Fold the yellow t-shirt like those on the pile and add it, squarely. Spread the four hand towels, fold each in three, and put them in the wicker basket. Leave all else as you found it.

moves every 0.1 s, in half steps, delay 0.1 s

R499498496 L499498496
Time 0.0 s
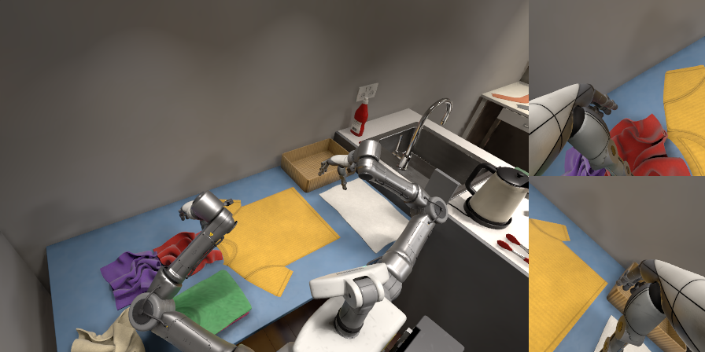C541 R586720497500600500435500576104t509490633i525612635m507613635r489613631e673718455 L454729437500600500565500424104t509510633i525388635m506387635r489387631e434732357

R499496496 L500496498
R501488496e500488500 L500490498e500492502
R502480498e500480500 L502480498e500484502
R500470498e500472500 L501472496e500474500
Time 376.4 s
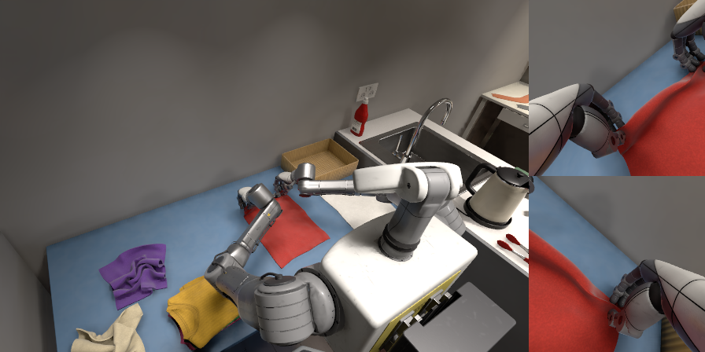C541 R538769526498600503436496577007t518545629i524566633m506571634r488572632e632699465 L498759491495600509546510412000t518454631i524437635m506438634r488442631e485718380

Rt499503500i500496500r500496500 Lt501484493
R501500496t498499502i500498501m500499501 Lt501484493
R502502498t498496502i500499501r500496500 Lt501484493
Rt498495502m500499501r500496500 Lt501484493
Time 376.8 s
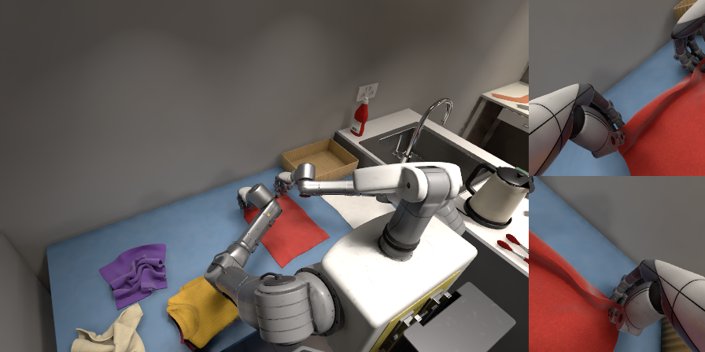C541 R538769526497600503436496577005t518545630i524566634m506568634r488568632e632700465 L498759491495600509546510412000t518454631i524437635m506438634r488442631e485718379

Rt498495502i501500500 Lt501484493
R502504498t498495502i500501500m500500501 Lt501484493
Rt499495502 Lt501484493
R501504496t499494502i500502501r500502500 Lt501484493
Rt499493502r500503500 Lt501484493
Ri501503501m500501501r500502500 Lt501484493
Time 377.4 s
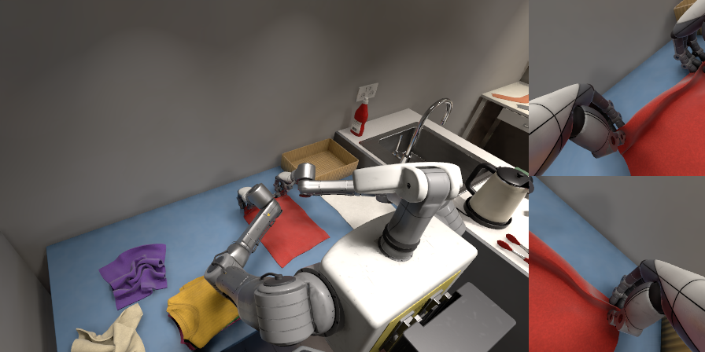C541 R537769526497600503436496577010t517541632i524566635m506567635r488566632e632699465 L498759491495600509546510412000t518454631i524437635m506438634r488442631e485718380

Rt499495502i501500501m500498501 Lt501484493
Rt499500500i500499500m500499500r500497500 Lt501484493
Rt500510497i499493498m500497499r500496500 Lt501484493
Rt502518493i498489496m500494497r500496500 Lt501484493
Rt502519493i499489496 Lt501484493
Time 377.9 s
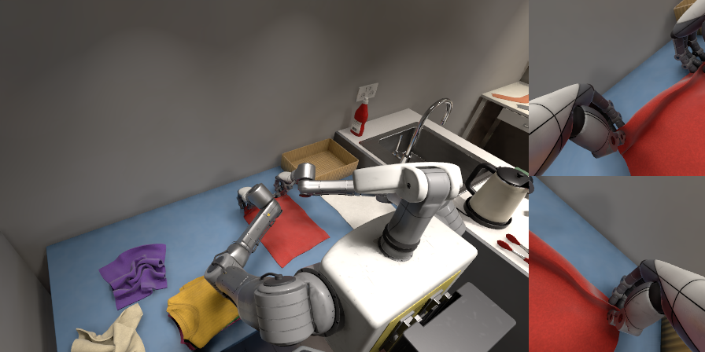C541 R538769526497600503436496577005t518543632i524564634m506565634r488563632e632699465 L498759491495600509546510412000t518454631i524437635m506438634r488442631e485718380

Rt501517493 Lt501484493
Rt501517493 Lt501484493
Rt501517493i498489496m499495498r500499500 Lt501484493
Rt501517493 Lt501484493
Rt501517493 Lt501484493
Rt501517493m500494498 Lt501484493
Rt501517493 Lt501484493
R502502498t501517493i499488496 Lt501484493
Rt501517493r500499500 Lt501484493
Rt501517493 Lt501484493
Rt501517493i498488496 Lt501484493
Rt501517493 Lt501484493
Rt501518493 Lt501484493
Rt501518492m500493498 Lt501484493
R499502496t501518492i498487495 Lt501484493
R501494496t501518492r500499500 Lt501484493
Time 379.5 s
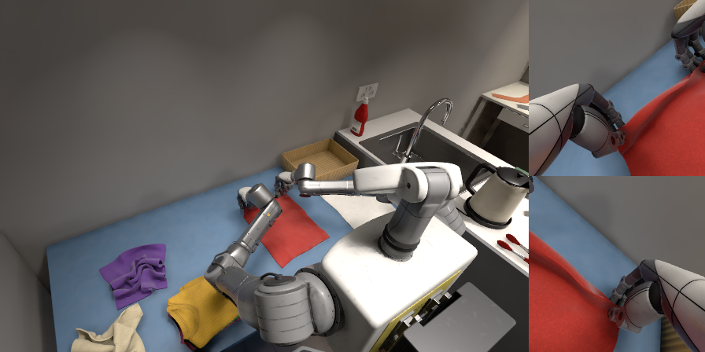C541 R538769526497600503436496577002t518545632i525564635m506564634r488560631e632699465 L498759491495600509546510412000t518454631i524437635m506438634r488442631e485718380

R501486496t501518492 L497498496502500502500t501484493
R503478495502502502500t501518492 L499496496t501484493
R505470491505504503500t501518492 L499494496502500502500t501484493
R508468489t501518492 L501494494504500501500t501484493
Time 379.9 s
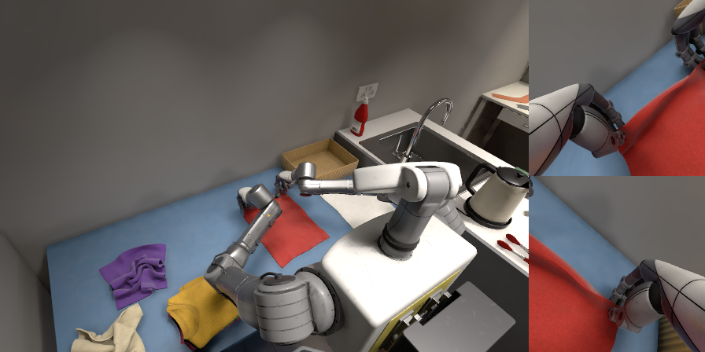C541 R538767526497600503437496577002t518545632i525564635m507564635r489559631e634699465 L498759491495599509546511412000t518454631i524437635m506438634r488442631e485719379

R510470486502502502500t501518492 L501494494t501484493
R512472484505504503500t501518492 L503494491502498500500t501484493
R515472479505504503500t501518492 L504490489t501484493
R519472477505504503500t501518492 L508490485502498502500t501484493
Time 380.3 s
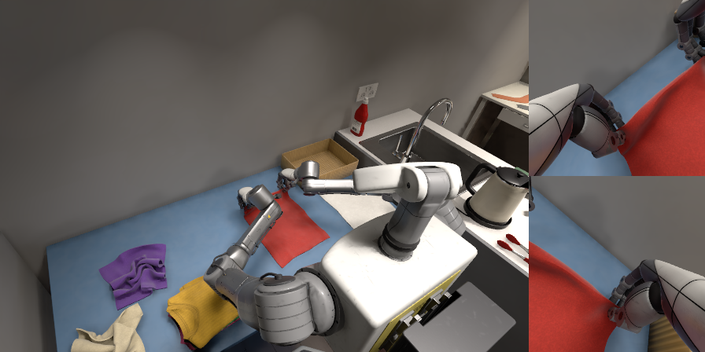C541 R540761524495600506439492579002t518545632i525564635m507564635r489559631e639698464 L498758491494599511546513412000t518454631i524437635m506438634r488442631e485719378

R520474473505504503500t501518492 L507490481502496502500t501484493
R521478468507504505500t501518492 L512488476502496502500t501484493
R523482464507504505500t501518492 L515486469504498501500t501484493
R524488460505504503500t501518492e532506485 L519488465505498503500t501484493
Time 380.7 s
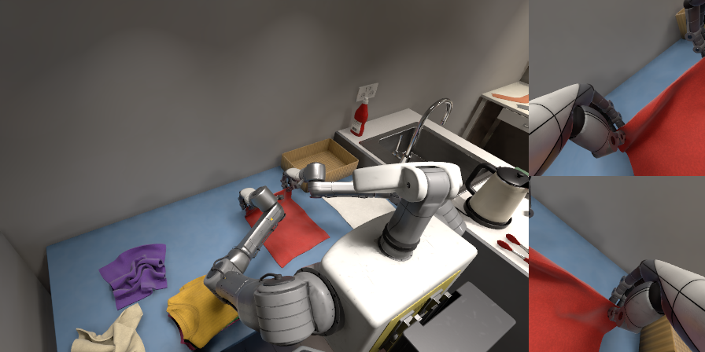C541 R544756519492599511442487580002t518545632i525564635m507564635r489559631e646699462 L500756487493599513548515414000t518454631i524437635m506438635r488442631e485721376

R526492459505504503500t501518492e532506485 L518492461505498503500t501484493
R526500459505504503500t501518492 L520500460504496501500t501484493
R526506459t501518492 L522506460502496502500t501484493
R522510462504502501500t501518492 L522510462503496504500t501484493
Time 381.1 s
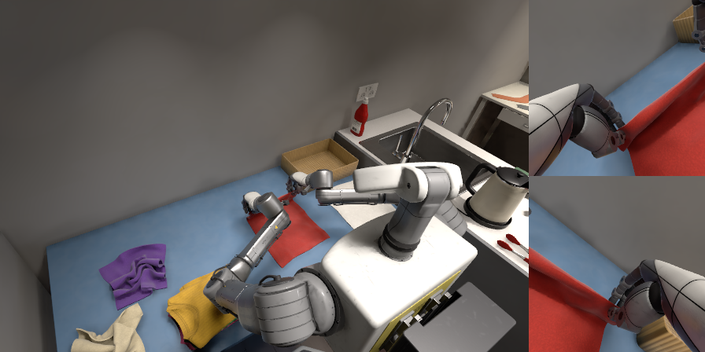C541 R550754511490598515445482581002t518545632i525564635m507564635r489559631e654702458 L504755480491598516549519415000t518454631i524437635m506438635r488442631e486726370

R520516462505502503500t501518492 L520514462505494503500t501484493e508518476
R520522460507504503500t501518492 L520520462507494503500t501484493e508518472
R520524462507504505500t501518492 L519526465507496505500t501484493
R515528469507502505500t501518492 L517528469507498505500t501484493m500507497
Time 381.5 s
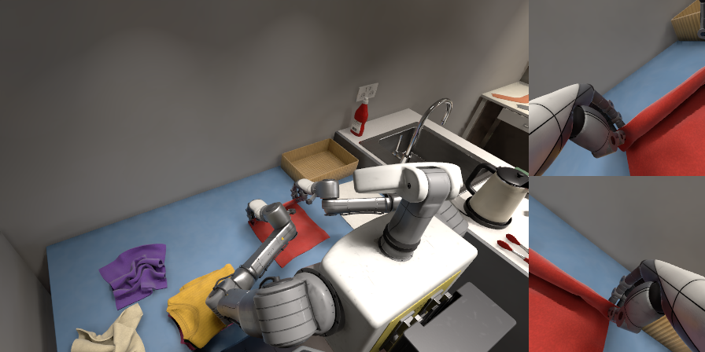C541 R555758503488598518447478582002t518546632i525564635m507564635r489559631e660706452 L509758472488597519552523418000t518454631i524437635m506438635r488442631e488730364

R512528476505500503500t501518492 L512528476505500503500t501484493
R510524484504500501500t501518492 L508524485502500502500t501484493
R504516489t501518492 L503516491t501484493
R501508494t501518492 L503508493502500500500t501484493
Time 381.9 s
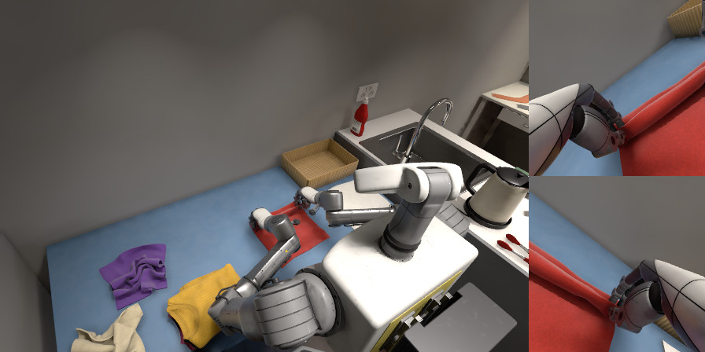C541 R557763499486596522448473581002t518546632i525564635m507564635r489559631e663712445 L512764468485596523552527419000t518453631i524437635m506438635r488442631e490734359

Rt501518492 Lt501484493
Rt501518492 Lt501484493
Rt501518492 Lt501484493
Rt501518492 Lt501484493
Rt501518492 L498498498498500500500t501484493
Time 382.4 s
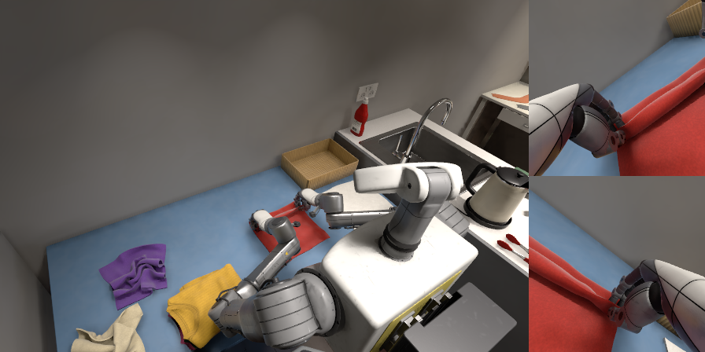C541 R558765498485596523448473581002t518546632i525564635m507564635r489559631e664712444 L512765467485596523552528419000t518453631i524437635m506438635r488442631e490734358

R500498498498500498500t501518492 L498498498498500498500t501484493
R500498498495500497500t501512496i498490497m499494498r500501500 L500498498495500497500t500490496i499510496m500505498r500499500
R500496498495500497500t499500500i499496499m500498499r500504500 L500498498495500497500t499502501i500503499m500501500r500495500
R499496496495500497500t498490502i500502500m500502500r500508500 L499498496493500495500t498511503i500497501m500496501r500491500
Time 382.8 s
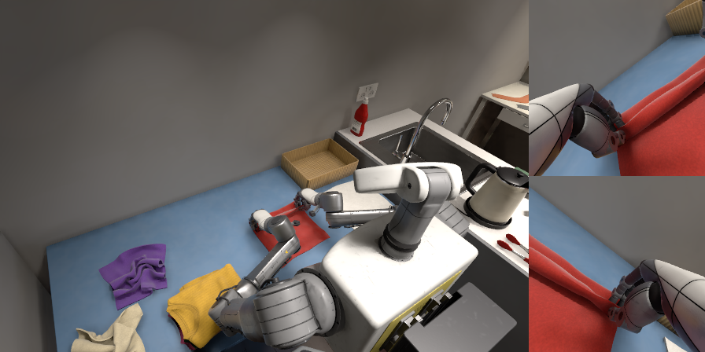C541 R558765498487597520447476582003t518545633i525564635m506564635r488560631e663711445 L512765467487597520552524418001t518454632i525437635m506437635r488440631e490734359

R499496496493500497500i500501500m500501500r500505500 L499498496493500495500t498511503i500498500m500497500r500494500
R499496496493500495500t498488502i500505500m500504500r500506500 L501498496493500497500t498514502i500494500m501494500r500493500
R501496496495500495500t499495501i500502500m500501500r500501500 L501496496495500497500t499504501i500499500m500499500r500499500
R501498496495500497500t499495500i500504500m500504500r500504500 L503496493495500497500t499503500i500496500m500497500r500497500
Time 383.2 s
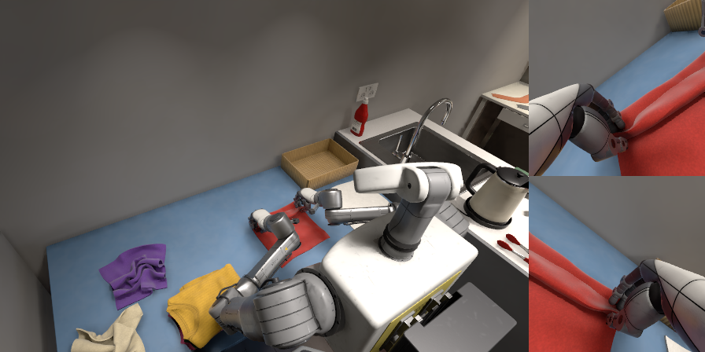C541 R558765498490598516447481583018t516533635i525568635m507567635r488568631e663709447 L513765467490598516553519417019t515468634i525432635m507432635r488432631e490733360

R503498493493500497500t500500499i500501500m500501500r500501500e496488513 L501498492493500497500i500499500
R503498493493500497500t500497499i500504500m500505500r500505500e496486515 L503498493493500497500t499504500i500495500m500495500r500495500
R503498491495500497500t500499500i500501500m500502500r500502500 L503498493495500495500t500501500i500499500m500499500r500499500
R503498491495500497500t499496500i500504500m500505500r500505500 L503498491495500495500t499503500i500496500m500496500r500496500
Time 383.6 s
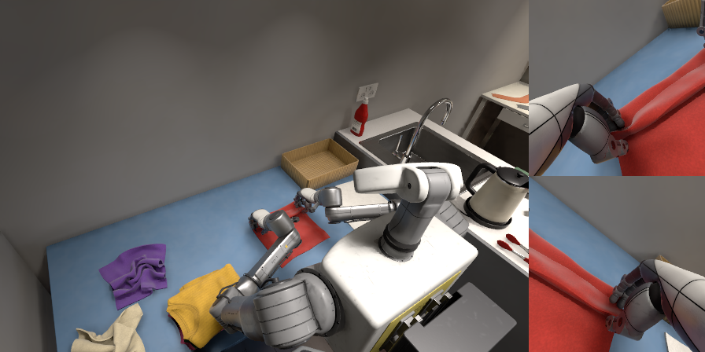C541 R559765497492599512447485583022t515531634i525570635m507570635r488571631e663708449 L513765466492599512553515417024t515469634i525430635m506429635r488429631e491733360

R503496491495500497500i500502500m500502500r500502500 L503498491493500497500t500501500i500499500m500499500r500499500
R504496489495500495500t499495500i500505500m500505500r500505500 L504498489493500497500t499504500i500496500m500495500r500495500
R508498487495500495500t500498500i500502500m500501500r500501500 L508498487495500497500t500501500i500499500m500499500r500499500e499498504
R511500480493500497500t499496500i500504500m500504500r500504500 L511500480495500497500t499504500i500496500m500496500r500496500e500500498
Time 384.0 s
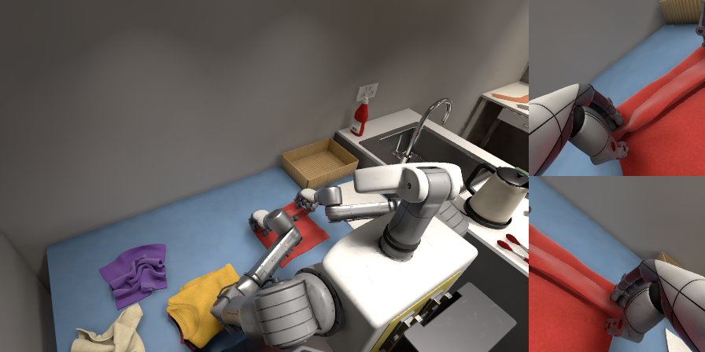C541 R560765495495599509446490584031t515527634i525574635m507574635r488575631e663706450 L514765464495600508554509416029t515472634i525427635m506426635r488426631e491733361

R512502476493500497500t500498500i500502500m500501500r500502500 L514500475495500497500t500501500i500499500m500499500r500499500e503504495
R516500471495500497500t499495500i500505500m500505500r500505500 L516500471495500497500t499504500i500496500m500496500r500496500e507506491
R517500469495500497500t499496500i500504500m500504500r500504500 L517500469495500497500t499506500i500495500m500495500r500495500e509506491
R517496469495500497500m500504500 L518496471495500497500e507506493
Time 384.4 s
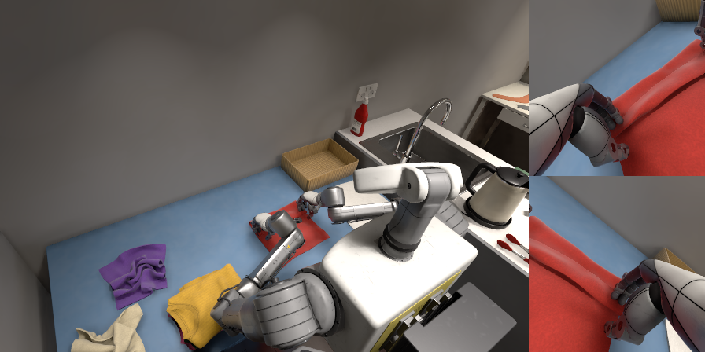C541 R563765490497600505446494584038t514524634i525578635m507578635r488579632e665705450 L517766459497600505554506416035t514474634i525424635m506423635r488423631e491734359

R516490471495500497500 L516490471495500497500
R516476473495500497500i500501500 L516476471495500497500
R516466471495500497500 L516466471496500499500
R517464469495500497500 L516464471494500499500
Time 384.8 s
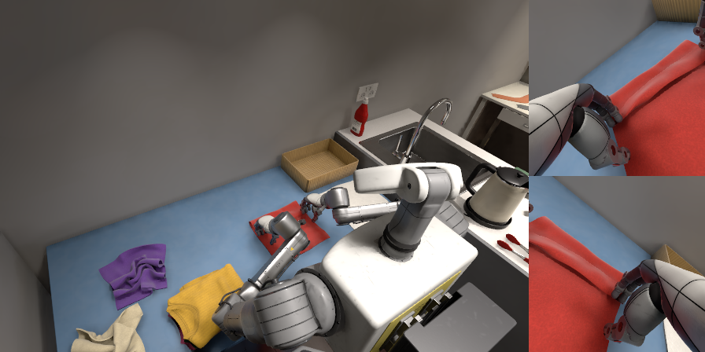C541 R567761483499600501446499584043t514521634i525580635m507581635r488581632e669702449 L522761452499600501554502416043t514479634i525420635m506419635r488419631e493736356

R517466469495498497500 L518466471493502497500
R517468469495494497500 L518466471495506497500
R518468471495490495500 L517468469495512497500
R517470469493484495500 L519470467493516497500e486494502
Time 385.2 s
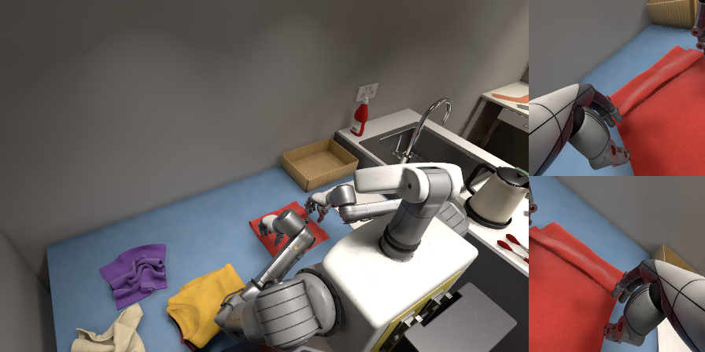C541 R571756478501600499444502583043t514521634i525581635m507581635r488581632e673699449 L525755447501600498551498414044t514479634i525420635m506419635r488419631e494737356

R517470469493480495500 L519470469491520497500e471484509
R519470469493476495500 L519470469491526497500e458478515
R521470468495474495500 L517472467491530497500e461480510
R521470466495470495500 L519472467491532497500e471486507
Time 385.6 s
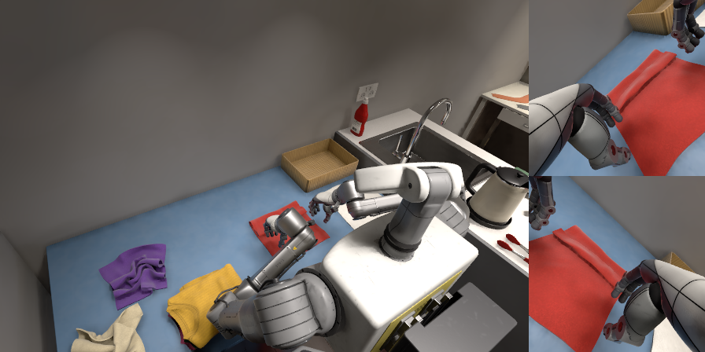C541 R575750472505600495432507573043t514521634i525581635m507581635r488581632e678690451 L529750440502600493536493407044t514479634i525420635m506419635r488419631e489734357

R521472466493470493500 L521472466491534497500
R518478471493474495500 L518476473491530497500
R513484480495480497500 L511484480493522497500
R506490489497488496500 L504490489496512499500
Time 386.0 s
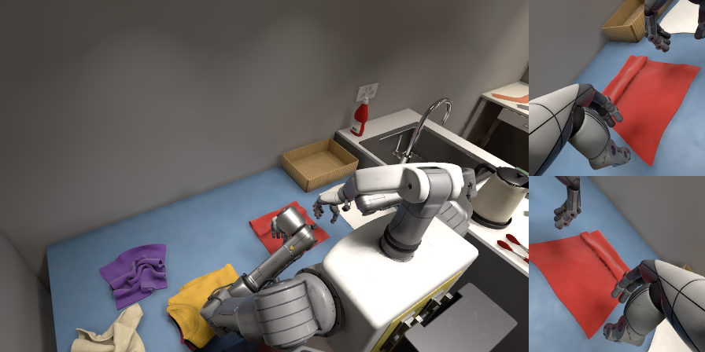C541 R580744465511599493418513556043t514521634i525581635m507581635r488581632e683677452 L534744434501599487514487402044t514479634i525420635m506419635r488419631e483731358

L501496494
hold
hold
R487502518500506500500 L489502518500494498500
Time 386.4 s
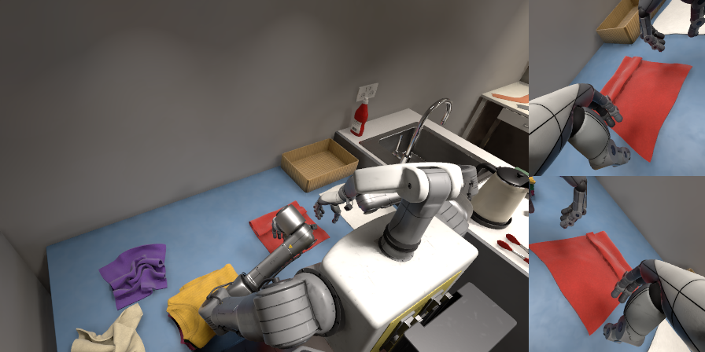C541 R580744465512599492417514555043t514521634i525581635m507581635r488581632e683676452 L534744434501599486512486402044t514479634i525420635m506419635r488419631e483731358

R470508541500512500500e463514524 L476508540500488498500
R454514566498518498500e444526533 L459516563498482498500
R444518582497522496500e433536535 L451520577498478498500
R444522582497524496500e428538532 L451522577498476498500
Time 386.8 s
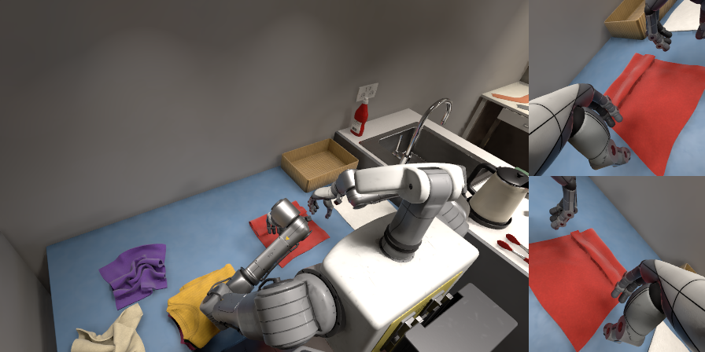C541 R573747475512599490423516562043t514521634i525581635m507581635r488581632e677679457 L528747443504599484521484404044t514479634i525420635m506419635r488419631e483730361

R449524573500522498500e431534527 L454524570498478500500e490472538
R457524561500520498500 L461526561500480500500e478466538
R462526555500518498500 L464526554500482500500e485472531
R467528550500514498500 L469528545500486500500e500482524
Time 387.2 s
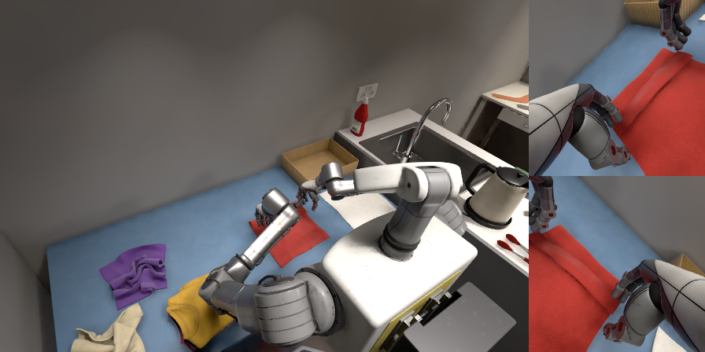C541 R563752491512598485434519573043t514521634i525581635m507581635r488581632e662686462 L519752458507598482535481409044t514479634i525420635m506419635r488419631e482724369

R472532543502512498500 L474530539500488500500e496482523
R479532534502510500500 L479532532500490498500e487478520
R484534525500506500500 L483534523500492498500e492484515
R492532511500504500500 L492532511
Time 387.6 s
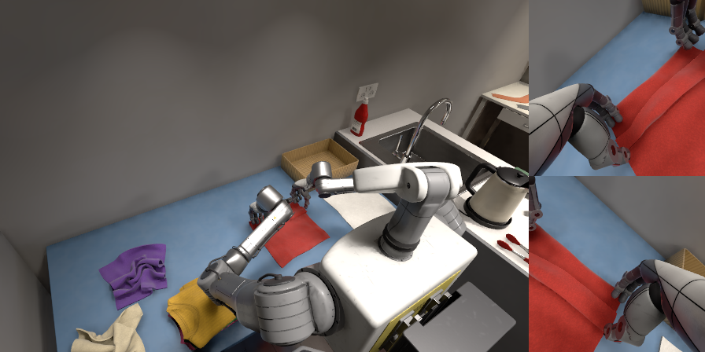C541 R557759500512598483441521578043t514521634i525581635m507581635r488581632e653691464 L514759467510598481543479412044t514479634i525420635m506419635r488419631e481720374

R498530500 L498530500
R503520491 L503520491
R506510487 L506512487
R511502480 L509504482
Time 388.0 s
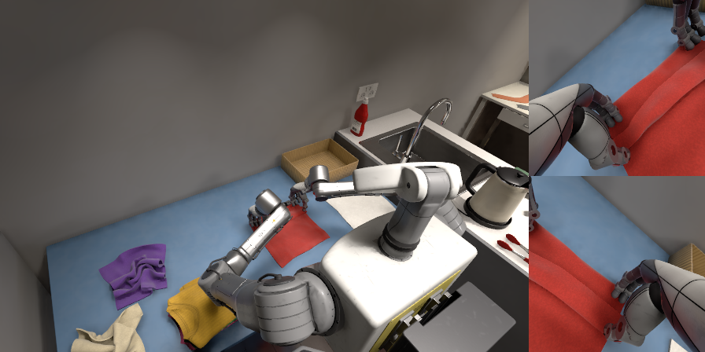C541 R557765500512598483442521578043t514521634i525581635m507581635r488581632e650695463 L514765467510598481544479413044t514479634i525420635m506419635r488419631e481720374

R516500473502498500500 L510500476
R519498467 L514498472500502500500
R520498462500498500500 L517498469500504500500
R520498462 L519498469
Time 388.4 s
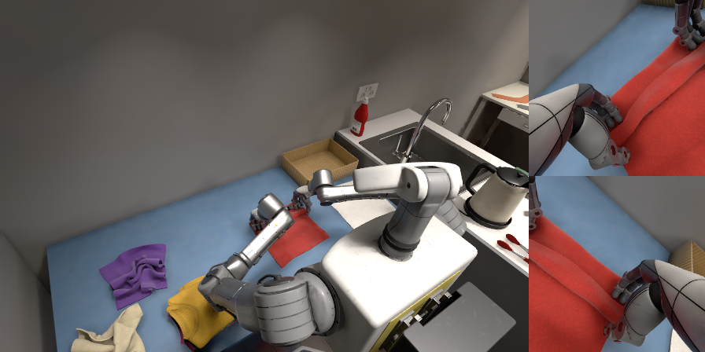C541 R561765494512598484441520578043t514521634i525581635m507581635r488581632e656695461 L517766462510598482542479412044t514479634i525420635m506419635r488419631e481723370

R520500462500498500500 L517498469500502500500
R520498462500496500500 L515500469500502500500
R520498462 L516500471500504500500
R520498462498496498500 L516498471500504500500
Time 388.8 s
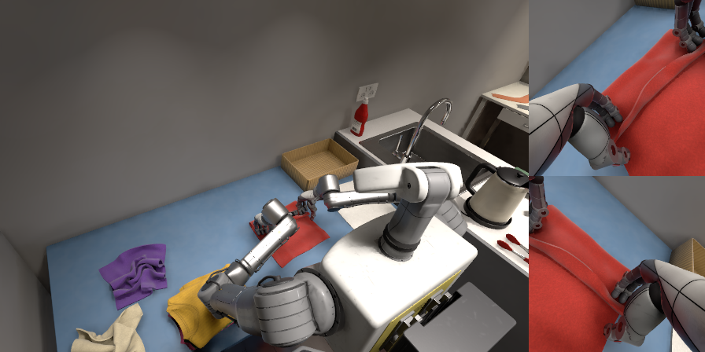C541 R566765486512598484439520577043t514521634i525581635m507581635r488581632e662696458 L521766456509598482541480411044t514479634i525420635m506419635r488419631e482726366

R520500460498494498500 L517498469500504500500e494504489
R522498462500494500500 L517500467500506500500
R522498462500494500500 L517498467500508500500
R522492460500490500500 L522492462500510500500
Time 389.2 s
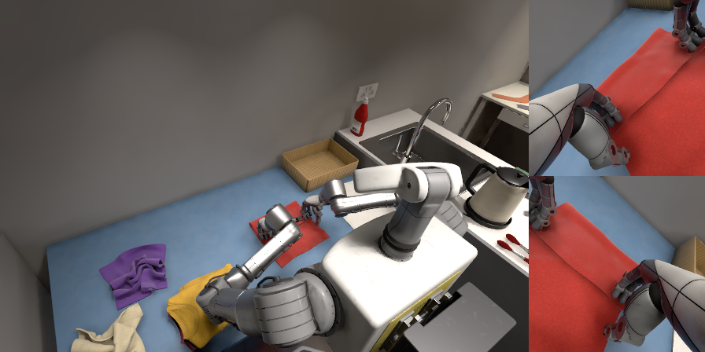C541 R570765480513598485437520575043t514521634i525581635m507581635r488581632e666695456 L524766450508598482538480410044t514479634i525420635m506419635r488419631e481727364

R522484460502488502500e529482491 L524484460502512502500
R524468462507484505500e539470490 L525468454507516503500
R524456462507480509500e546462487 L527456451511520502500
R521456466507480509500e543464487 L524456458512520502500
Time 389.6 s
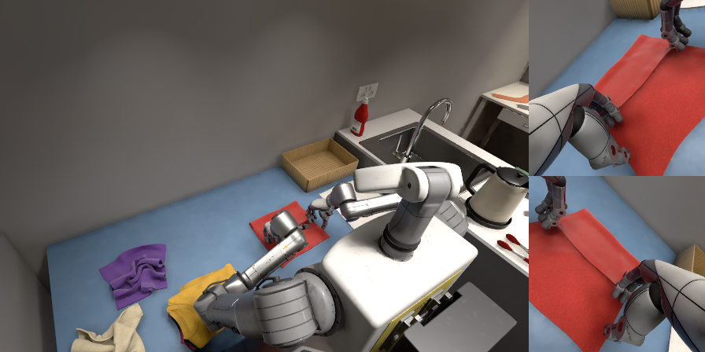C541 R575760471511599490427515567043t514521634i525581635m507581635r488581632e676689452 L530760441504599486527485405044t514479634i525420635m506419635r488419631e478729358

R514466475505484507500 L517466467509516503500
R506482487503492504500 L509480482504508501500
hold
R500500498500500500500
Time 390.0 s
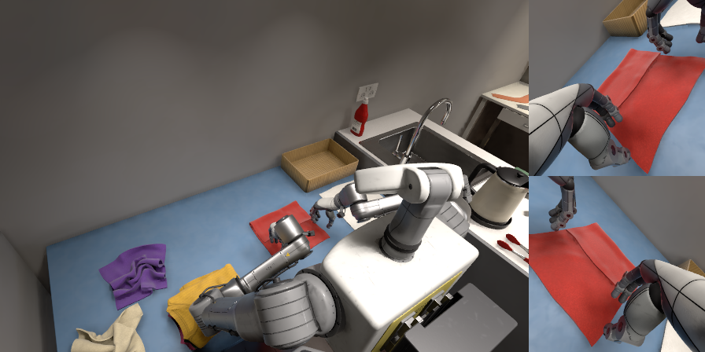C541 R577755468508599494422510562043t514521634i525581635m507581635r488581632e680686451 L532755437502600491520490403044t514479634i525420635m506419635r488419631e477729356

R500498498
R501498496 L499500496
R503504493503506504500 L501504492504496499500
R505514491505512507500 L504512489508490501500t500499500
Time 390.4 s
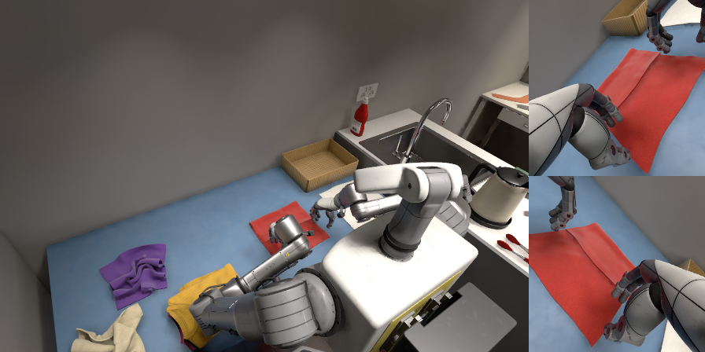C541 R577755468508600494422510562043t514521634i525581635m507581635r488581632e680686451 L532755437502600490520490403044t514479634i525420635m506419635r488419631e477729356

R504522489507518509500 L506520485513484504500
R506526487510524511500 L508526485513480506500
R506528487509524509500 L508530487511480504500
R504528489509520505500 L506530489509482503500
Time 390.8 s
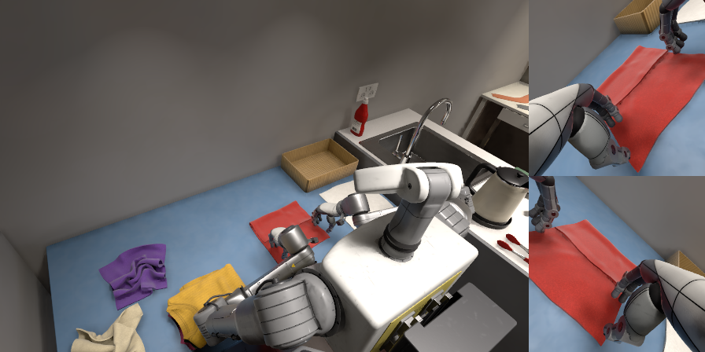C541 R578760466500600498432501573043t514521634i525581635m507581635r488581632e683694444 L534760435500600499532499405043t514478634i525420635m506419635r488419631e480733351

R501528492507518503500 L503530493507486503500
R501528494504514501500 L501526496504488501500
R501522496502510502500 L502520498502492500500e508504497
R499514496502506502500 L502516498502496500500
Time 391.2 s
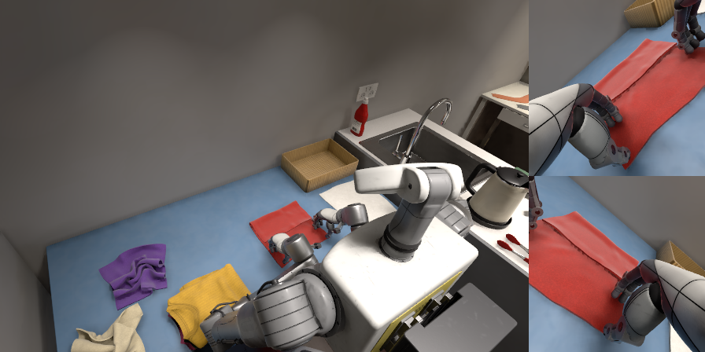C541 R579766466498600502441497581043t514521634i525581635m507581635r488581632e682703437 L534766434499600502542503409043t514478634i525420635m506419635r488419631e485736348

R500506498500504500500
L499502496500498500500
hold
L500498498
